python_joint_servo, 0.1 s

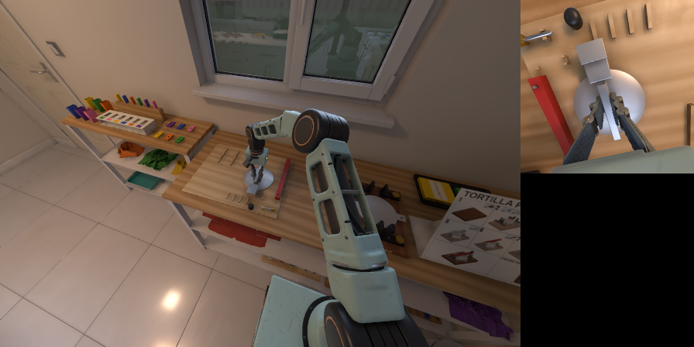R joints -23 64 24 67 -27 54 48, 536 370 42, 0 0 -100, -5 100 0, 15. Torso joints 395. Base. Camera -6 161 729, 62 22 -75, 33 -94 0
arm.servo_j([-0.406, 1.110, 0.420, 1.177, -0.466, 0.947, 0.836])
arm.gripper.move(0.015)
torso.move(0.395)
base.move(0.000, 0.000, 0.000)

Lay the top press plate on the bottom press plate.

arm.servo_j([-0.397, 1.062, 0.414, 1.212, -0.445, 0.955, 0.877])
arm.gripper.move(0.000)
